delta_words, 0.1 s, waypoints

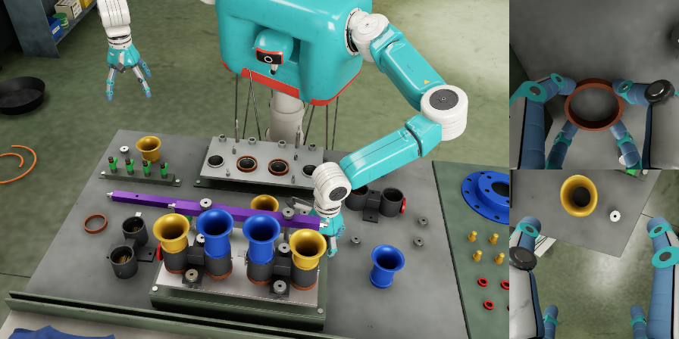R -349 696 1073, -1 100 0, -82 0 58, 126, tips 0 -73 123, 72 0 123, 0 72 123, -72 0 123. L 171 901 684, 1 100 1, -37 -1 93, 53, tips 0 33 122, 33 0 122, 0 -33 123, -33 0 123. Base. Camera 916, 0 69 72, 100 0 0

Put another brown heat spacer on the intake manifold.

R right 0 tipaway 0t500500500i500500500m500500500r500500500 L up 8 tipaway 0 close 15t500484495i477500492m500524491r524500491 B499500500
